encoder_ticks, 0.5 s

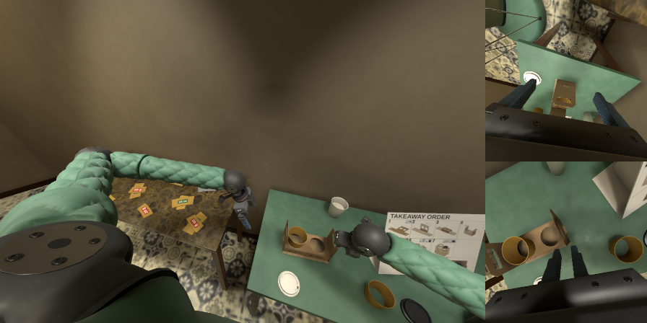R joints 55 54 -85 129 -139 79 76, 589 -181 197, 33 3 -94, 5 -100 -1, 20. L joints 55 66 -81 134 65 -63 -7, 523 205 234, 9 -32 -94, 96 26 0, 110. Torso joints 925. Base. Camera 138 41 876, 69 36 -63, 47 -89 0
2676,2664,1083,3519,461,2944,2909,20,2670,2793,1125,3567,2789,1327,1971,110,925,0,0,2048

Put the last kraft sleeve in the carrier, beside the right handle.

2614,2750,1082,3502,425,2962,3017,23,2671,2793,1126,3567,2791,1326,1971,110,924,0,0,2048
